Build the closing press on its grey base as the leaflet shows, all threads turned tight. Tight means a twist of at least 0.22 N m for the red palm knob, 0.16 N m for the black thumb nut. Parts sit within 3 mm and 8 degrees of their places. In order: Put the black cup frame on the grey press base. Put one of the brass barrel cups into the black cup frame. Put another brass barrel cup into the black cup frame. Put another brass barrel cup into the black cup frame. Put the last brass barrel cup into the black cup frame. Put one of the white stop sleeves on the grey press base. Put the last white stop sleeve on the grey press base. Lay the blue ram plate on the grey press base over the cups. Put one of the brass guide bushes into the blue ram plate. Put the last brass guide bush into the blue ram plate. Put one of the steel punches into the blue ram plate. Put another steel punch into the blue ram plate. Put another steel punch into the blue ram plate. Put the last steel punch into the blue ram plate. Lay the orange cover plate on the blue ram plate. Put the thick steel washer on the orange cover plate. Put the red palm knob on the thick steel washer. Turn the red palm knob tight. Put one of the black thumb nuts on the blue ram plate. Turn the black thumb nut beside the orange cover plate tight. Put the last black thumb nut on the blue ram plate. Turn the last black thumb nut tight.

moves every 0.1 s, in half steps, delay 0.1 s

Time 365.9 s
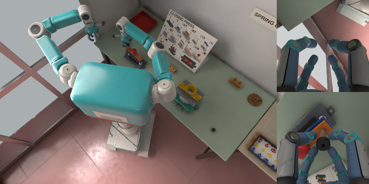C567 R465780472503600502559497580032t500477623i522500623m500522623r478500623e516737423 L410748466500600500586500448032t500523623i523500623m500478623r477500623e344702438

R500498498500390500500
R500498498500390500500
R502498498500390500500e511486506
R500496498500390500500
R500496498500390500500
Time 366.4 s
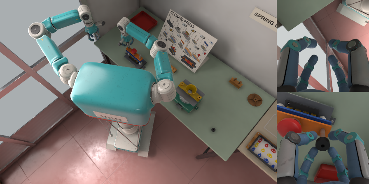C567 R465780472500600503463497593032t500477623i522500623m500523624r478500623e520734424 L410748466500600500586500448032t500523623i523500623m500478623r477500623e344702438

R500498498500390500500
R500498498500390500500
R500496498500390500500
R500496500502390500500
R500496500502390500500
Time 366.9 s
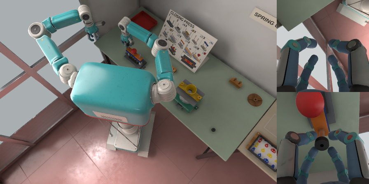C567 R465780472497600501402497517032t500477623i522500623m500523624r478500623e521732425 L410748466500600500586500448032t500523623i523500623m500478623r477500623e344702438

R500498498500390500500
R500498498500390500500e496486503
R500496498500390500500
R500496500502390500500
R500498498502390500500t500505500i495500500m500495500r504500501
